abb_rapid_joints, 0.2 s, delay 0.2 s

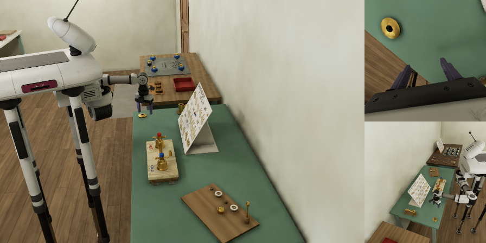R joints -98 94 89 121 85 89 117, 567 253 101, -1 -1 -100, 65 -76 0, 74. Torso joints 673. Base. Camera -46 -1555 1027, 39 79 -47, 89 -45 -3
MoveAbsJ [-98.2,93.9,88.9,120.9,85.5,89.5,116.9], vmax, fine, tool0;
g_MoveTo 74.3;
Set_torso [673.0];
Set_base [0.0,0.0,0.0];

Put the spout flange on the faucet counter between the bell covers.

MoveAbsJ [-98.7,92.8,91.9,106.2,87.7,88.0,115.9], vmax, fine, tool0;
Set_base [0.2,0.1,0.0];
